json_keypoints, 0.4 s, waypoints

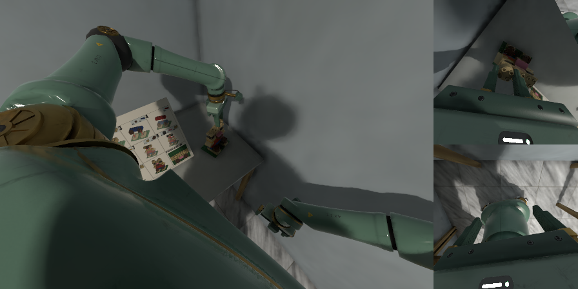R 321 -69 708, 0 0 -100, 0 -100 0, 110. L 480 340 914, 3 -9 -100, -95 -32 0, 30. Base. Head 40 54. Camera 113 47 1390, 44 37 -81, 64 -77 0
{"right": {"points": [321.8, -69.6, 828.4, 321.4, -4.4, 708.5, 321.4, -134.4, 708.3]}, "left": {"points": [475.5, 350.8, 1033.0, 455.8, 331.8, 913.5, 503.4, 348.0, 913.7]}, "base": [0.0, 0.0, 0.000], "head": [0.699, 0.951]}

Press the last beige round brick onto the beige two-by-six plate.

{"right": {"points": [321.9, -69.6, 828.3, 321.5, -4.5, 708.4, 321.5, -134.5, 708.2]}, "left": {"points": [476.0, 351.0, 1032.5, 450.0, 329.9, 913.0, 510.0, 350.2, 913.1]}, "base": [0.1, 0.0, 0.000], "head": [0.698, 0.951]}
